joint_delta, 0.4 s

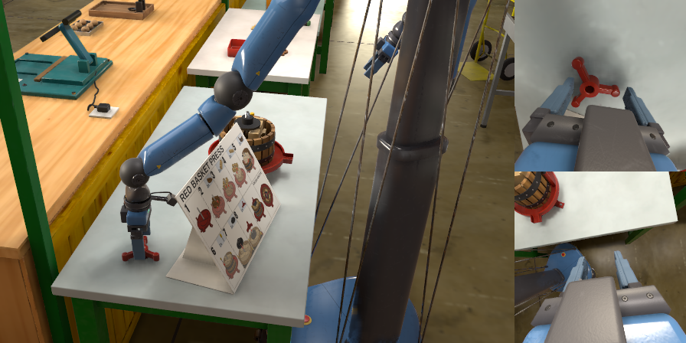R joints 19 -7 122 34 -105 -67, 420 -206 1039, 27 47 -84, 87 -50 0, 51. L joints 92 29 33 0 -62 -23, 61 689 790, 0 0 -100, 94 -35 0, 94. Torso joints 828. Base. Camera -1145 871 1761, 78 -33 -53, -37 -93 3

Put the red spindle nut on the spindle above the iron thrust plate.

L500514460500527500500 B500500500
